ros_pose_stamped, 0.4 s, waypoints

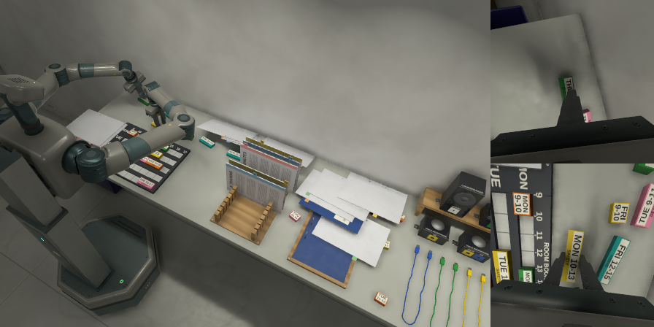R 634 -57 35, 0 0 -100, 100 -7 0, 35. L 783 191 41, 29 0 -96, 94 -17 28, 0. Base. Camera -362 -1117 1387, 56 29 -77, 48 -88 2
right_pose: {position: {x: 0.6335, y: -0.0573, z: 0.0353}, orientation: {x: -0.733, y: -0.680, z: 0.001, w: 0.001}}
right_gripper: {position: 0.0350}
left_pose: {position: {x: 0.7826, y: 0.1906, z: 0.0409}, orientation: {x: 0.756, y: 0.639, z: 0.112, w: 0.092}}
left_gripper: {position: 0.0000}
base: {forward: 0.0000, left: 0.0000, turn_left: 0.000}

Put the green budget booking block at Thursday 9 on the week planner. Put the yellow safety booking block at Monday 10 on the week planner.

right_pose: {position: {x: 0.5815, y: -0.0516, z: 0.0876}, orientation: {x: -0.723, y: -0.691, z: -0.001, w: 0.001}}
right_gripper: {position: 0.0250}
left_pose: {position: {x: 0.7786, y: 0.1906, z: 0.0615}, orientation: {x: 0.763, y: 0.645, z: 0.030, w: 0.022}}
left_gripper: {position: 0.0536}
base: {forward: -0.0001, left: -0.0001, turn_left: 0.000}
